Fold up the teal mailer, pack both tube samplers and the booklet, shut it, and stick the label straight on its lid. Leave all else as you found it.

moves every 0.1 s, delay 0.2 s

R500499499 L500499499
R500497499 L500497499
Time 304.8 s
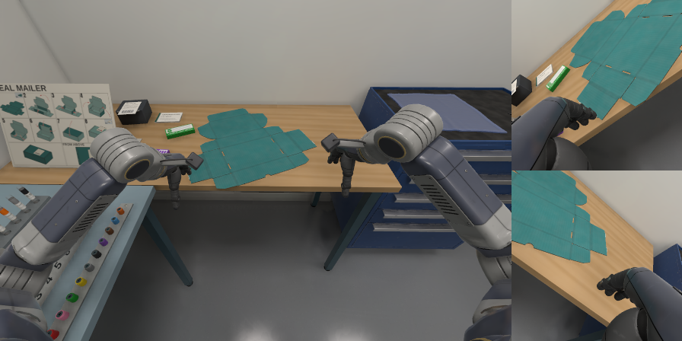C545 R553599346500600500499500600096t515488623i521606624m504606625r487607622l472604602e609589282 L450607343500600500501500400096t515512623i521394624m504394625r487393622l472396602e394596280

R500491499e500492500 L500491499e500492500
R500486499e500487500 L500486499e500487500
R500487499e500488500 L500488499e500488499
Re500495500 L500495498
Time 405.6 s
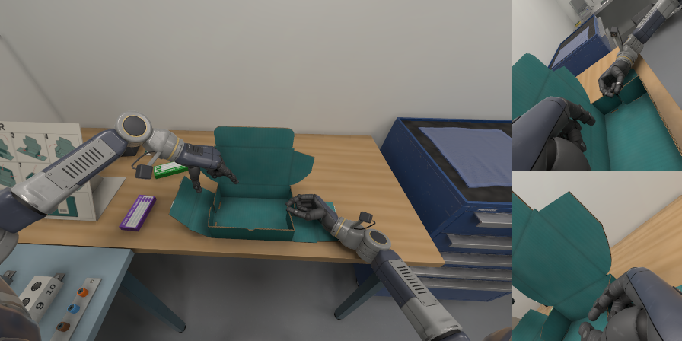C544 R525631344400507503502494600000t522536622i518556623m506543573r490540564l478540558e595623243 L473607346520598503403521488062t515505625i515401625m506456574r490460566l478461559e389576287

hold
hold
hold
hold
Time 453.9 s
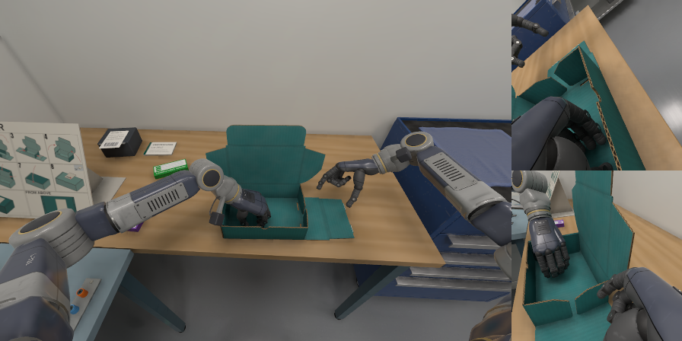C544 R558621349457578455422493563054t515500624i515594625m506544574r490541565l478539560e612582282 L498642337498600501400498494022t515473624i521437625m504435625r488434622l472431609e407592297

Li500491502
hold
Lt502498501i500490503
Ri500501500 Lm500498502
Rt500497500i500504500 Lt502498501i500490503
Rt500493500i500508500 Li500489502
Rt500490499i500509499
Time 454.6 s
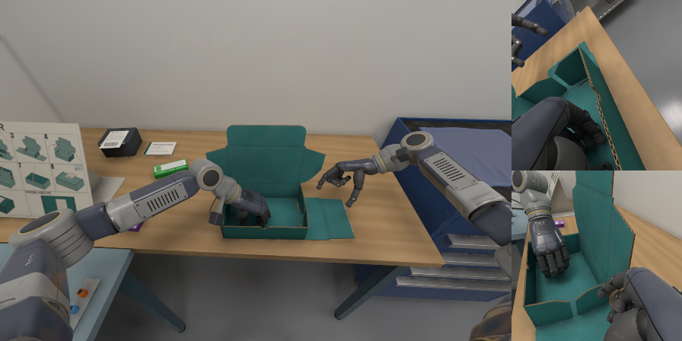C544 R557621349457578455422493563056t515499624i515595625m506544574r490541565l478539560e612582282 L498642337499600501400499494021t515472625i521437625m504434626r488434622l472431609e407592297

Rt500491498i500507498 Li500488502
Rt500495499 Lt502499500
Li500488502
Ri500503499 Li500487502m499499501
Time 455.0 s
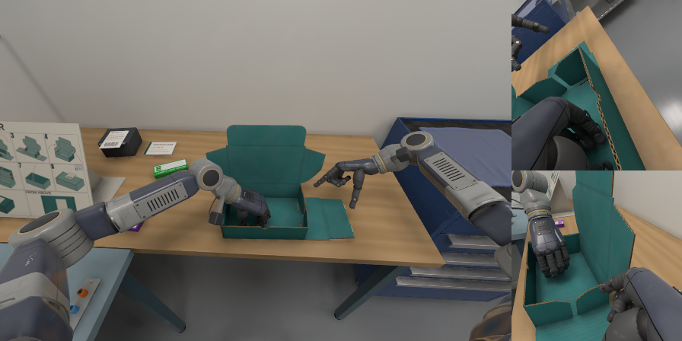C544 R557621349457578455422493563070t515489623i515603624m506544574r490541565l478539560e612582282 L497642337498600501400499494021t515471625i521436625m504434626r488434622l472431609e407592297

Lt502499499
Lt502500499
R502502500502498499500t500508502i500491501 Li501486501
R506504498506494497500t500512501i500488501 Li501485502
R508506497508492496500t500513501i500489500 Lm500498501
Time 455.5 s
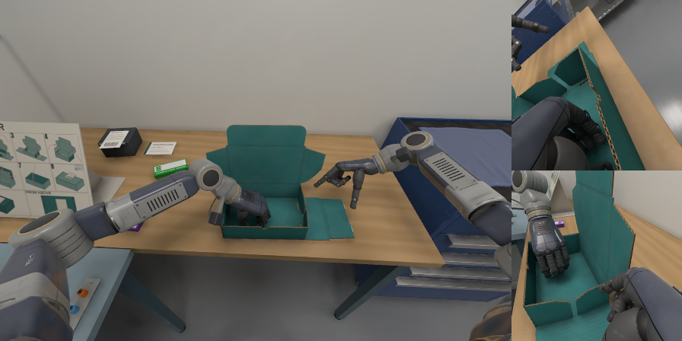C544 R557621349457578455422493562071t515488623i515604624m506544574r490541565l478539560e612582282 L498642337499600501400499494022t515472624i521437625m504434625r488434622l472431609e407592297

R509507498509491496500t500510498 Li500490502m500499501
R509507498509491496500t500510492i500492488e501497500 Lt501494499i500499501m500501500
R509507497508491496500t500512485i500488482e502495499 Lt501488497i500503499m500503499
R510507497508491496500t501510485 Lt502484496i500506499m500504499
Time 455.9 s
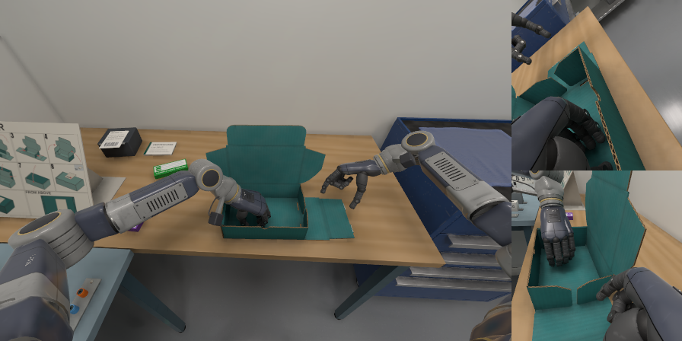C544 R561624348465585460416490553050t515502624i515590625m506544574r490541565l478539560e612581282 L498642337499600501400499494023t515472624i521435625m504434625r488434622l472431609e407592297

R509508497509491496500t500506498i500496499m500500499l501500499
R507508497509492496500t500502495i500500498m499500500l501500500 Lt501492498
R505508496509492496500t500505498i501495498m500500499l501500499 Lt499513504i500495503m500494503
R504509496509491497500t500513495i502487493m500500497r500500497l500500498 Li500493503m500493503
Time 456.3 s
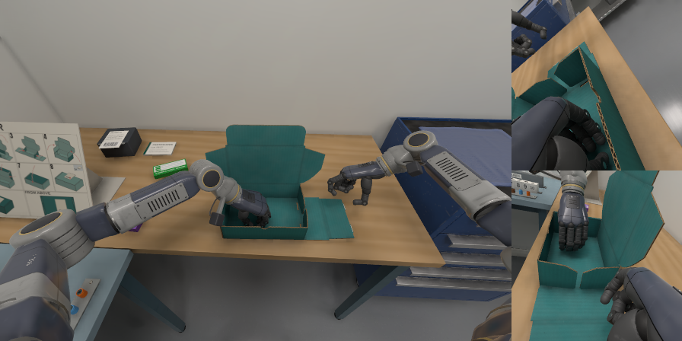C545 R565627347475591468409489540031t516515610i516578610m506544574r490541565l478539559e613580281 L498642336499600500400499494005t516459621i521439623m504439623r488434622l472431609e407592296

R503511497509491497500t500499498i500501499m500500501r500499501l500500501 Li500492503m500492503
R503512497509491497500l500500501 Lt499511502i500492503m500492502
R503512497510491498500r500500502 Lt499512502i500492503m500493502
R502513497510492498500e502504494 Lt499512502i500492503m500493502
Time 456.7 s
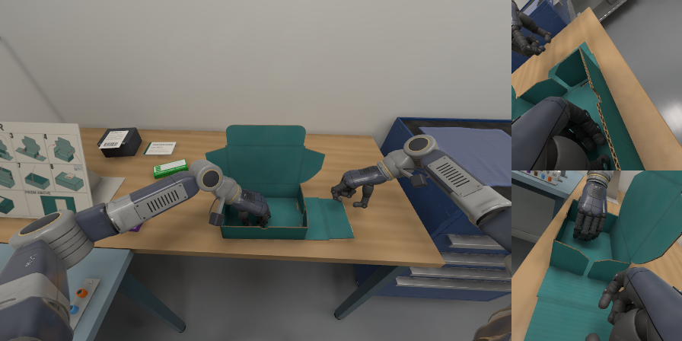C545 R569632346484597480404490524022t516521607i517572607m506544573r490540565l479539559e614582279 L498642337500600500400500494013t516465623i521437624m504437624r488434622l472431609e407592297

R501513498509492498500i500501500 Lt499511502i500491503
R502513498509491498500 Li501490503
R501513497510491499500 Lm500496502
R500513498508493499500 Lt499508501i501489502m500497502
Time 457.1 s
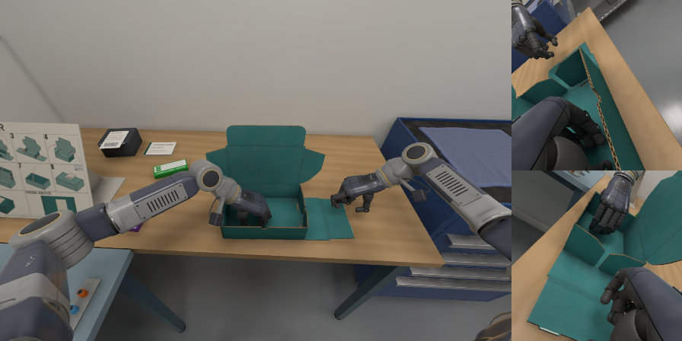C544 R570638346489599491401490512029t516516607i516577608m506544575r490540566l479539560e615584277 L498642337500600500400500494021t515471624i521437625m504433625r488434622l472431609e407592297

R498514499 Lt499507501i501488502
R496514500 Lt499506501m499498502
R496514500 Lt499505501i501488502m499499502
R494510500 Li501487502
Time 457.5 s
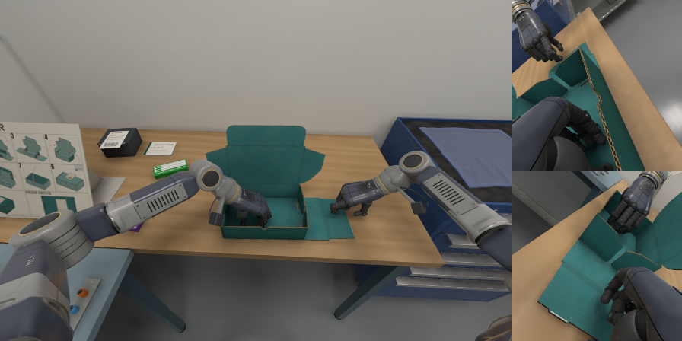C544 R570644345490600500400490501029t516516607i516578608m506544575r490540566l479539560e614589275 L498642337499600501400499494025t515474624i521437625m504432625r488434622l472431609e407592297

R491505501e499500502 Lt499504501m499500502
R488503500 Li500487502
R488503500 Lt499503501i500487502
R491503500 Lm500500501
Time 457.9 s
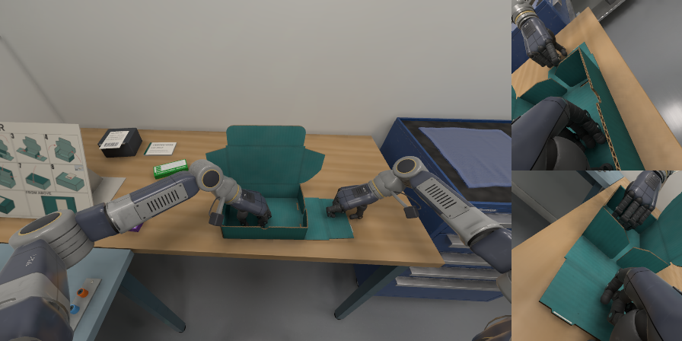C544 R568647345491600501400491501029t516516607i516578608m506544575r490540566l479539560e613589275 L498642337499600501400499494025t515474625i521436625m504432626r488434622l472431609e407592297

hold
Lt500502501m500501501
Li501488502
Lt500501500
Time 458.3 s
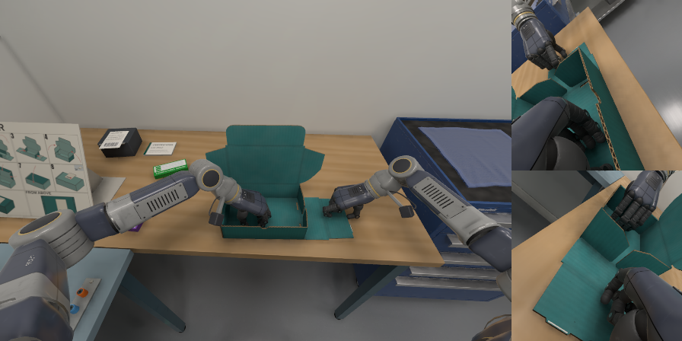C544 R566647346492600501400492501030t516515607i516578608m506544575r490540566l479539560e613589276 L498642337499600501400499494026t514474625i521434625m504433626r488434622l472431609e407592297

R495502500
R495500500 Lt500501500m500502501
R495497500t500502500
R495492500 Lt500499500
R494487500t499503499
R493484500 Lm500502500
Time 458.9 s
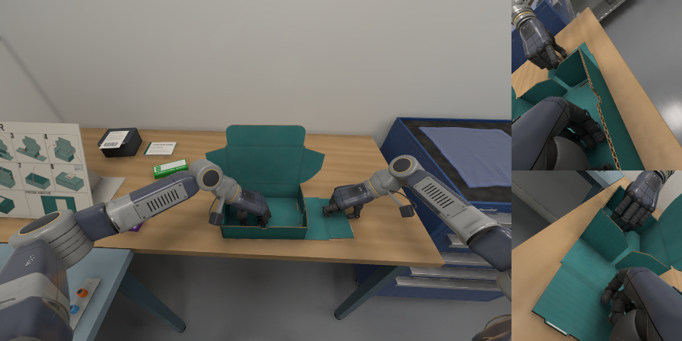C544 R565645345491600500400491501031t517514608i516578608m506544575r490540566l479539560e613589275 L498642337499600501400499494026t515474625i521434625m504433626r488434622l472431609e406592297

R491483500 Lt500498500m500503500
R489483500t499504498e502491503
R485483500e502490504
R481483500t499504498 Lt500498499
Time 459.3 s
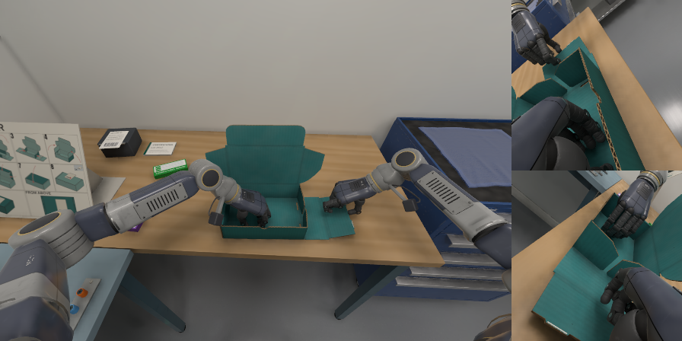C544 R564640345491600500400491501031t516515608i516578608m506544575r490540566l479539560e614587275 L497642337499600501400499494025t515474625i521434625m504434626r488434622l472431609e406592297

R478481500500500504500t499504498 Lt500497499i500490501
R475476501500500511500
R471473501500500515500
R468471501500500517500t499501499e495508503 Lm501500500
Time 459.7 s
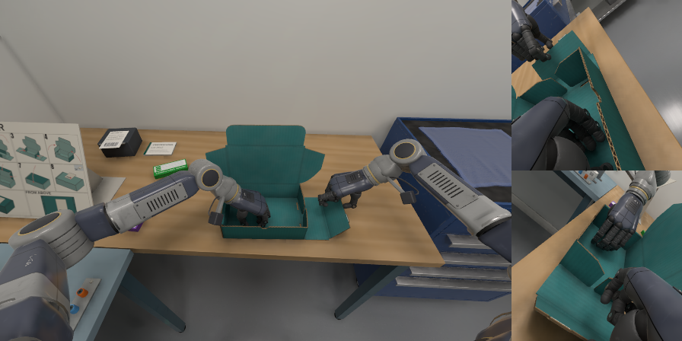C544 R556630345484599501401484501028t516518606i516578608m506544575r490540566l479539560e614585277 L498642337499600500400499494024t515473624i521433625m504435625r488434622l472431609e407592297

R464473500500500514500e495505506
R462479500500500508500t500499500e494502509 Lt500497500i499492502
R460487501t500498500e492499514
R458494501500500498500e490496518 Li499493503
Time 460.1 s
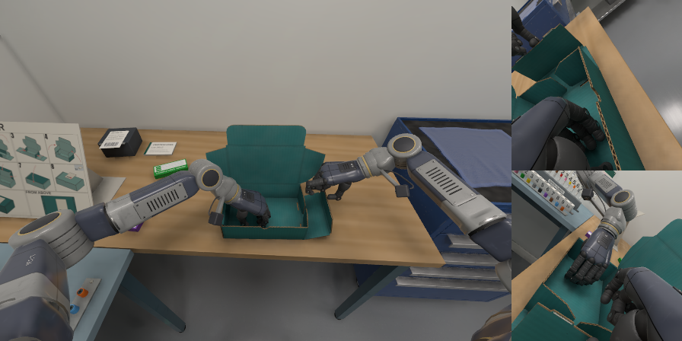C544 R541619346466594501406466501027t515519606i516578608m506544575r490540566l479539560e612587279 L497642337499600500400499494024t515473624i521432625m505435625r488434622l472431609e407592297

R458502500500500495500t500498500e488495520
R459508500500500494500e486495521 Li500494502m499499500
R475501501500502495500e492490515 Lt501499500
R500485502500504496500t501498500e504484503 Lt500501500
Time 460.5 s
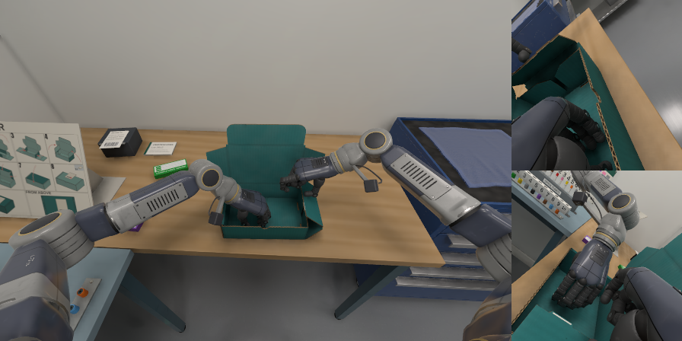C544 R526618346471596501404471501028t515517606i516578608m506544575r490540566l479539560e609585285 L498642337500600500400500494021t515471624i521434626m505435625r488434622l472431609e407592297

R519472504500506497500e511478496
R524468503500507497500e513478492 Lt500502500
R518476503500506497500 Li500493502
R508489501 Lt500502500
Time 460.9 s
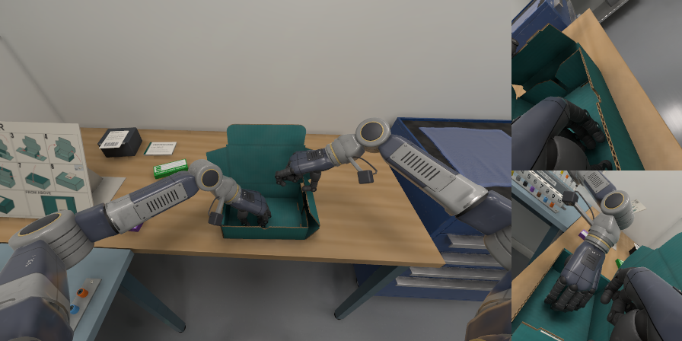C544 R528609347478597502403477509030t516516607i516578608m506544575r490540566l479539560e611576287 L498642337500600500400500494022t515471624i521434625m504434625r488434622l472431609e407592296

Rt499500500
Lt500502501
hold
hold
Rt501500500
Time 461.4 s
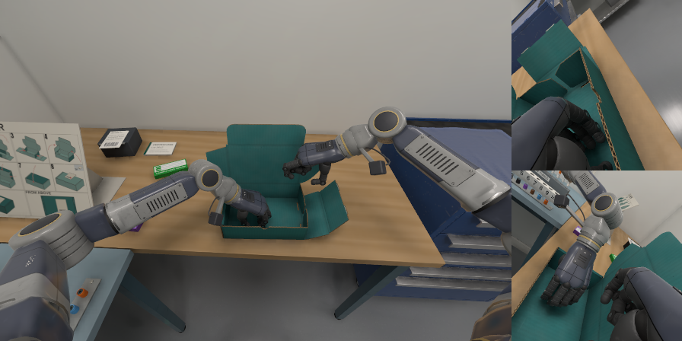C544 R530606347479598503403479511030t515516607i516578608m506544575r490540566l479539560e612574286 L498642337500600500400500494022t515471624i521434626m504434625r488434622l472431609e407592296

hold
R499501501 Lt500503500
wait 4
Rt500499504i500503506m500500504r500500501 Li501493501
Rt503492512i500512514m499501520r500498512l501499504
Rt500482516i502522516m498522541r499508537l501501526
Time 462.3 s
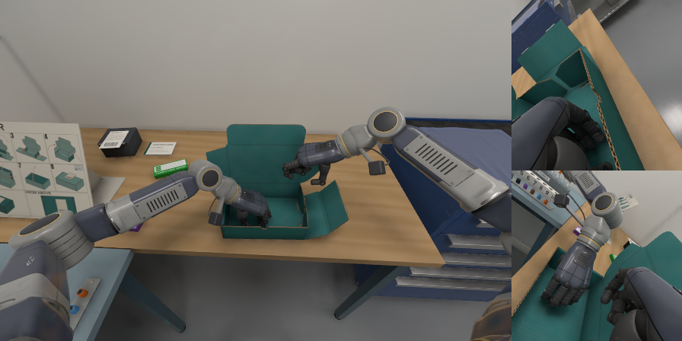C544 R530606347479598503403479511031t516516608i516579609m506544576r490540566l479539560e612574286 L498642337500600500400500494024t515473624i521434626m504434625r488434622l472431609e407592296

Rt499477512i504523509m498555544r496541553l497524546 Lt500502501
Rt498481504i505513502m499553528r498567540l491558539 L496514499500501503500
Ri503505499m500536508l491559517 Li500494502
Rt499496499i502501500m500517500r500525500l497536498
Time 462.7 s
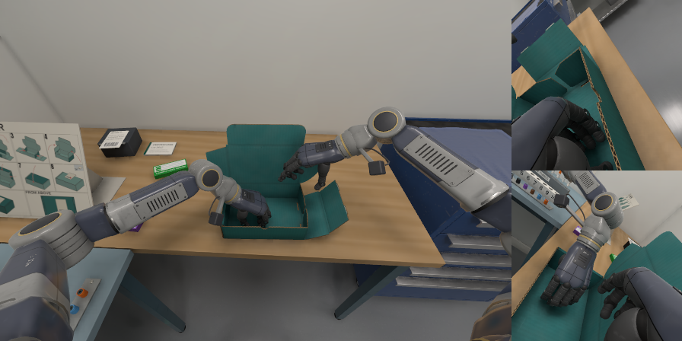C544 R530606347479598503403479511090t516492624i519605624m504589625r487576622l475562607e612574286 L498642337500600500400500494023t515472624i521433625m504434625r488434622l472431609e407592297

Rr500509498l501514495
Rm500505500l501506497
Rl500505498
R503500500500501501500t500504501i500496501m500496500r500496500l500498501 Li500495502
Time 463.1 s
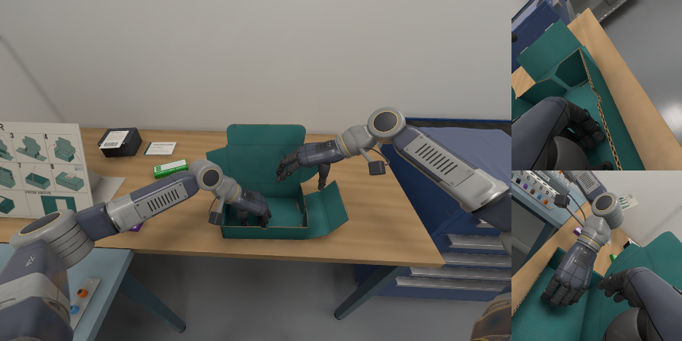C544 R530606347479598503403479511096t515488623i521606624m504606625r487606622l472602604e612574286 L498642337500600500400500494023t515472624i521434625m504434625r488434622l472431609e407592297

R519499496500504504500t500511501i500488501m500488500r500488500l500491504 Lt499502501
R537499492501506507500t500513501i500487501r500488500l500493504e517516466
R545500491502507509500t500513500i500488500m500489500r500488500l500494503e517520459
R544501492502507510500t500512500i500489500m500488500r500488500l501492502e513521459 Li499495501
